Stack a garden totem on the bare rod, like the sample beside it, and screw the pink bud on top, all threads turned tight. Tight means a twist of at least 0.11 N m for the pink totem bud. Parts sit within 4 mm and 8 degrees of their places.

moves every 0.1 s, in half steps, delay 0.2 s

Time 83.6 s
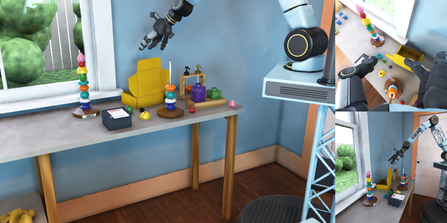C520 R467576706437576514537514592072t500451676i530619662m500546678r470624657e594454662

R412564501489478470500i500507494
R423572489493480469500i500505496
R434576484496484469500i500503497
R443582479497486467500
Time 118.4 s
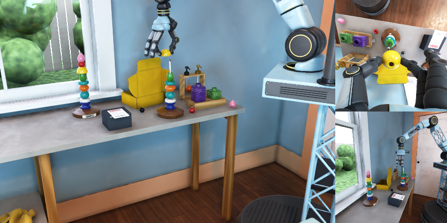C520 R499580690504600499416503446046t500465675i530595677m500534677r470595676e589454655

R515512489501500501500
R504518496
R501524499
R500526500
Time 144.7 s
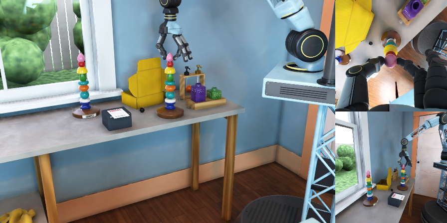C520 R503585689500600500590500456030t500471676i530597676m500523678r470595676e573456619

R500498500500502500500t500512496m500485495
Rt500505499m500494499
Rt500499500m500501500
R501500499500496500500
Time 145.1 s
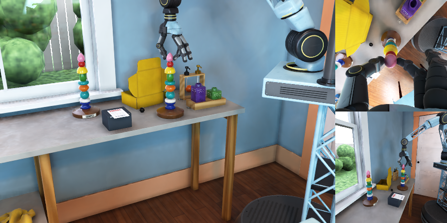C520 R503585689500600500589500453030t500470676i530597676m500524678r470595676e573456619

R500500500500494500500t500499500
R499500501500490500500t500499500m500501500
R497500503500470500500t500498500m500503500
R497500503500444500500t500496500m500504500
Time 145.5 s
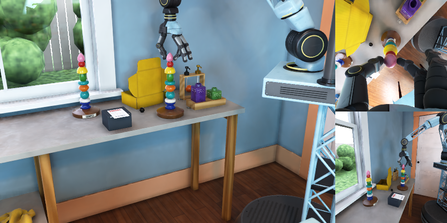C520 R503585689500600500590500456034t500469676i530597676m500525678r470595676e573456619

R499500501500422500500t500498500
R500500500500410500500
R500500500500402500500t500501500i500508496m500502500r500509496
R501500501500402500500i500516491r500517491
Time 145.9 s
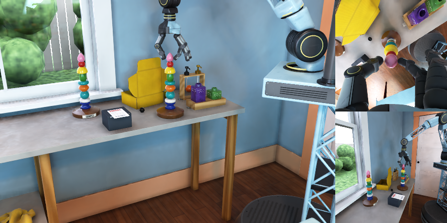C520 R502585689500600500600500504040t500466676i530597676m500529678r470595676e575454624

R501500501500402500500i500520487r500517490
R501500499500402500500i500516488r500516489
R501500499500402500500i500512490r500514489
R500500500500402500500r500511492
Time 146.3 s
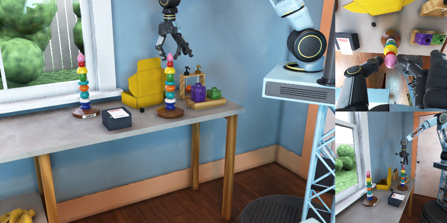C520 R502585689501600500574500567041t500467676i530616664m500531678r470613666e579453630

R500498500500402500500i500505496r500507495
R500498500500402500500
R500500500500402500500
R501500501500402500500
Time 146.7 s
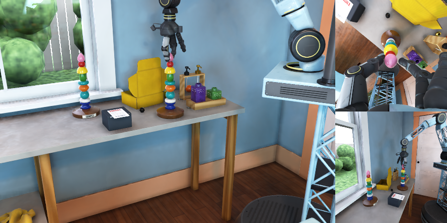C520 R502585689500600500514499599041t500467676i530625657m500531678r470624657e582452635

R501500501499402499500r500502498
R500500500499402499500r500502498
R500500500500402500500
R500500500500402500500
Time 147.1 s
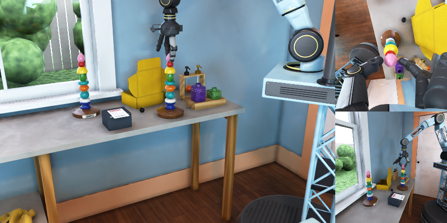C520 R502585689501600500448500585041t500467676i530625657m500531678r470623659e585451641

R503500500500402500500r500503497
R500500500500402500500
R500500500500402500500
R500500500500402500500
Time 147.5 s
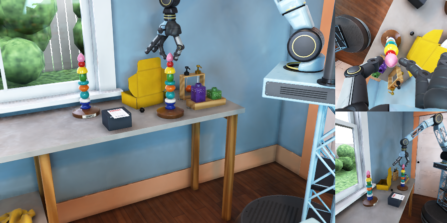C520 R502585689500600501405500533041t500467676i530625657m500531678r470623659e588451646

R501500501500402500500
R501500501500402500500
R500500500500402500500
R500500500500402500500
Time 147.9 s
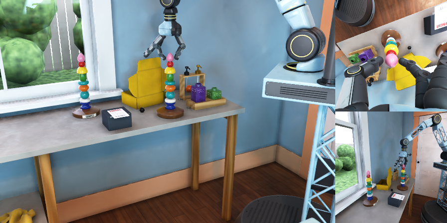C520 R502585689500600501404500473041t500467676i530625657m500531678r470623659e591451651

R500500500500402500500
R500500500500402500500
R500500500500402500500
R500500500500402500500
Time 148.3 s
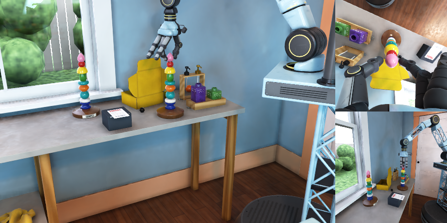C520 R502585689499600500443500418041t500467676i530625657m500531678r470623659e594452657

R501500501500402500500
R501500501500402500500
R500500500500402500500
R500500500500402500500
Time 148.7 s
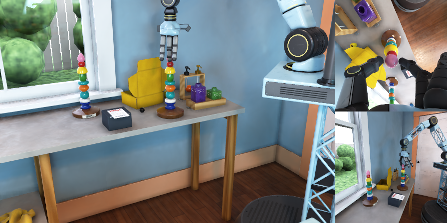C520 R502585689499600500508500400041t500467676i530625657m500531678r470623659e597454664

R500500500500402500500
R500502500500412500500
R500500500500430500500
R500500500500452500500e509510524
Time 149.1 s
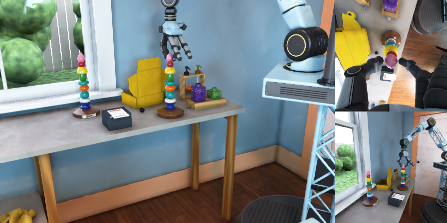C520 R502585689500600499570500428041t500467676i530625657m500531678r470623659e600456671

R500500500500476500500
hold
hold
hold
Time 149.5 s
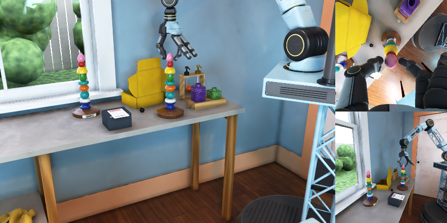C520 R502585689500600499588500452041t500467676i530625657m500531678r470623659e601458674

R500500500500500500500t500502500m500498500r500502498
R499500499500498500500t500506500m500495500
Rm500495500
R499500499500502500500t500506500m500495500
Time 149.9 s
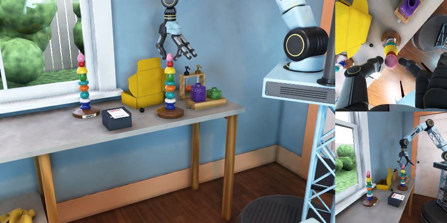C520 R502585689500600499587500452039t500468676i530625657m500530678r470622659e601458674

R500500500500506500500t500502499m500498499
R500500500500510500500t500506498i500498501m500491497r500501499
R500500500500530500500t500511496i500495505m500483494r500498502
R500500500500556500500t500514495i500493506m500479492r500494505
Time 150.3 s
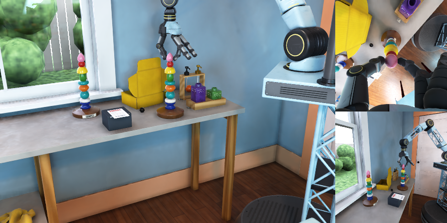C520 R502585689500600499587500450033t500471676i530624657m500527678r470622660e600457674

R500498500500578500500i500492506m500479493r500492506
R500498500500590500500i500492506r500491506
R500498500500598500500i500492506r500493505
R500498500500600500500i500492505r500492505
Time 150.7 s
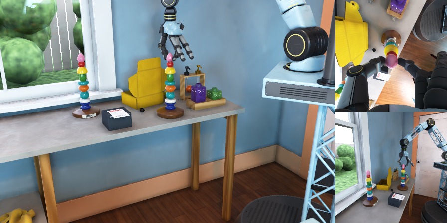C520 R502586689500600499552499415030t500473675i530615665m500526678r470612667e598455669

R500498500500598500500i500492505r500492505
R500498500500598500500i500492505
R500498500500598500500i500492505r500495502
R500498500500598500500
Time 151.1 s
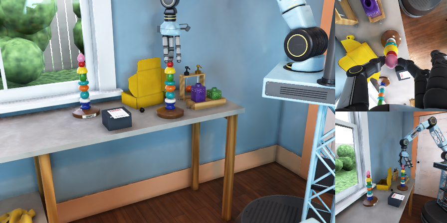C520 R502586689499600499485499401030t500473675i530605671m500526678r470604672e595453662

R499498501501598499500r500496502
R499498501501598499500r500494503
R499498501500598500500
R500498500501598501500
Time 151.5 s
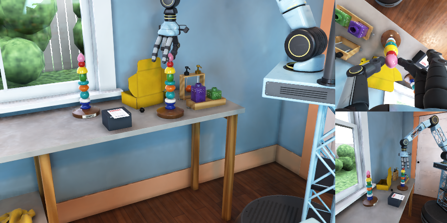C520 R502586688500600500426500433030t500473675i530599675m500526678r470598675e592452655

R499498501501598501500
R499498501500598500500
R499498501500598500500
R500498503500598500500
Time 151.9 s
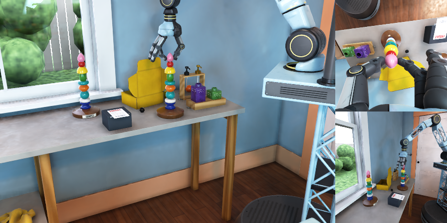C520 R502586688499600501401499487030t500472675i530599675m500526678r470595676e590451649

R501498501500598500500
R501498501500598500500
R501498501500600500500
R500498500500600500500
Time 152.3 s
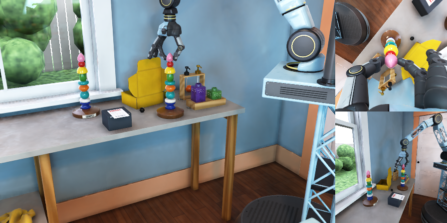C520 R502586689500600500420500560030t500472675i530599675m500525678r470595676e587451644

R501498501500598500500
R501498501500598500500
R500498500500598500500
R500498500500598500500
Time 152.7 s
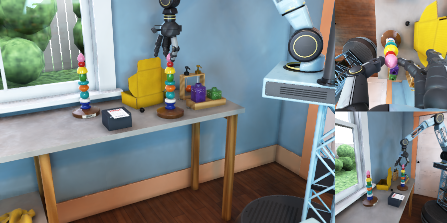C520 R502586689500600500469500595030t500472675i530599675m500525678r470595676e584452638

R500498500500598500500
R500498500500598500500
R500498500500598500500
R500498500500598500500
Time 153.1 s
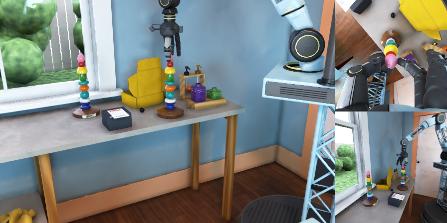C520 R502586689501600500536500593030t500472675i530599675m500525678r470595676e580452633

R500498500500598500500
R500498500500598500500
R500498500500598500500
R500498500500598500500
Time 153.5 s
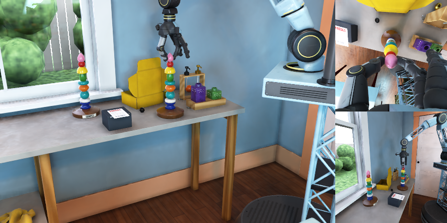C520 R502586689501600500591499541030t500472675i530599675m500526678r470595676e577454627

R500498500500598500500
R500498500501590501500
R499498499501572501500
R499498499500548500500
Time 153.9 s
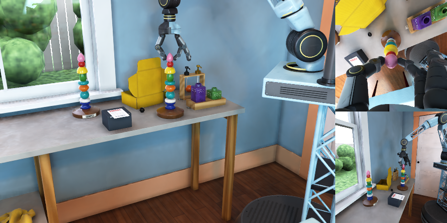C520 R502586689501600499598499482030t500472675i530599675m500526678r470595676e573456621

R499498499500522500500
hold
hold
R500498500500500500500t500511497m500483495
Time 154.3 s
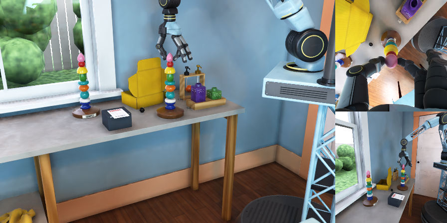C520 R502586689500600500589500454030t500472675i530599675m500526678r470595676e572456619

R500498500499502501500t500504499m500494498
Rt500499500m500501500
R500498500500496500500
Rt500499500
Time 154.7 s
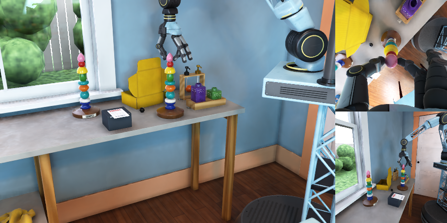C520 R502586689500600499588500453032t500472676i530599675m500527678r470595676e572456619

R499500499500490500500t500499500m500500499
R500500500500468500500t500497500m500502500
R500500500500444500500t500497500m500503500
R501498501500422500500m500502500
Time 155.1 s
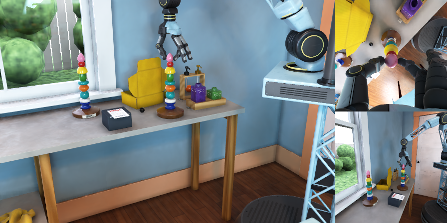C520 R502586689500600499591500458035t500470676i530599675m500528678r470595676e572456620

R501500501500408500500
R500500500500402500500i500509494r500511494
R500500500500402500500t500499500i500514491r500517491
R500498500500402500500i500516490r500522486
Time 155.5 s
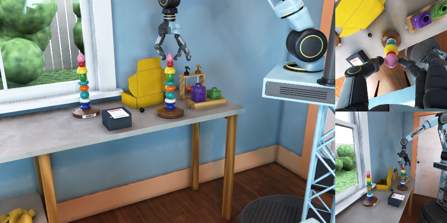C520 R502586689501600499599500513039t500468676i530600675m500531678r470595676e576454626

R501498499500402500500i500515489r500516489
R501500499500402500500i500511491r500512490
R500500500500402500500i500505496r500507494
R501500501500402500500i500503497r500505496
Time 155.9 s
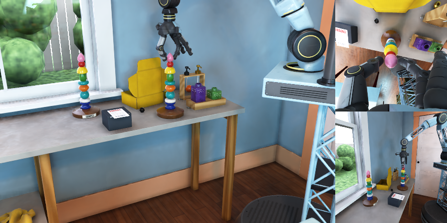C520 R502586689501600500568499573040t500467676i530618663m500531678r470618662e579453631

R501500501500402500500i500505496
R500500500500402500500i500504496
R500498500500402500500
R500498500500402500500
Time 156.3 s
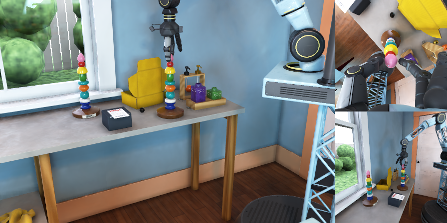C520 R502586689501600501505499600040t500467676i530622659m500531678r470625657e582452637

R501500499500402500500
R500500500499402499500
R500500500499402499500
R501500501500402500500
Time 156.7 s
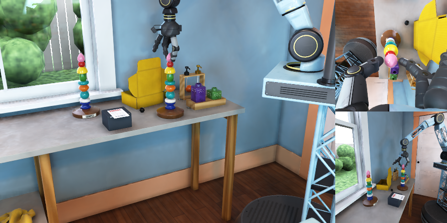C520 R502586688500600501434500575040t500467676i530624657m500531678r470625657e586451642

R501500501500402500500
R501500501500402500500
R500500500500402500500
R500500500500402500500
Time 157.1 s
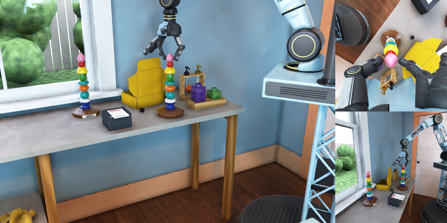C520 R502586689500600501401500516040t500467676i530624657m500531678r470625657e589451647

R500498500500402500500
R500500500500404500500
R501500501500404500500
R501500501500402500500
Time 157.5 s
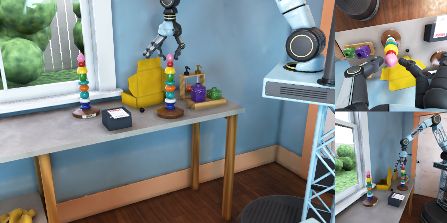C520 R502586689499600501410500457040t500467676i530624657m500531678r470625657e592452653

R500500500500402500500
R500500500500402500500
R500500500501402499500
R500500500500402500500
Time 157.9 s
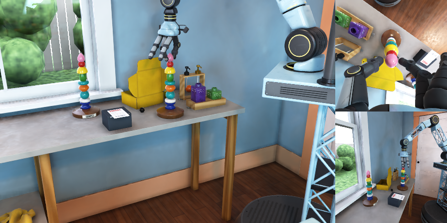C520 R502586689499600500458500409040t500467676i530624657m500531678r470625657e595452659

R500500500500402500500
R501500501500402500500e518512543
R501500501500402500500
R500500500500402500500
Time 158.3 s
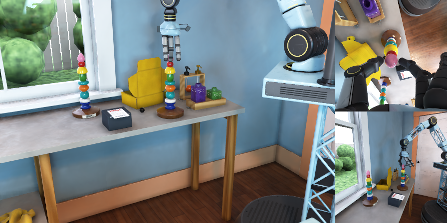C520 R502585689499600500534500406040t500467676i530624657m500531678r470625657e598454666

R500500500500410500500
R500500500500428500500
R500500500500454500500
R500500500500478500500
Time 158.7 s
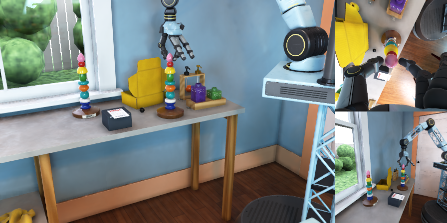C520 R502585689500600500579500439040t500467676i530624657m500531678r470625657e600457673

hold
hold
hold
R499502499500498500500t500501500m500499500
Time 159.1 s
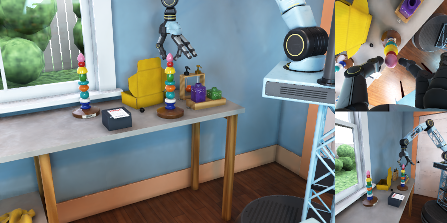C520 R502585689500600499587500451040t500467676i530624657m500531678r470625657e601457675

R499504496t500505500m500496500
Rm500495500
R499502499500504500500t500505500
Rt500501500m500499500
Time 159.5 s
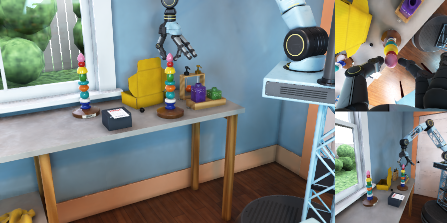C520 R502586688500600500588500452034t500470676i530624657m500528678r470625657e601458675

R500500500500510500500t500505499i500498502m500493498r500499501
R501500499500530500500t500510497i500494505m500485495r500495504
R501500499500556500500t500513496i500493506m500479493r500491508
R500498500500578500500i500492506
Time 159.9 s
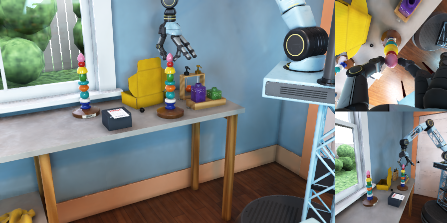C520 R502586688500600500583500444032t500471676i530622659m500526678r470623659e600457673

R500498500500592500500t500514495i500492506m500480493r500492506
R500498500500598500500i500492506r500492506
R501498499500598500500i500492505r500492505
R501498499500598500500i500492505r500493505
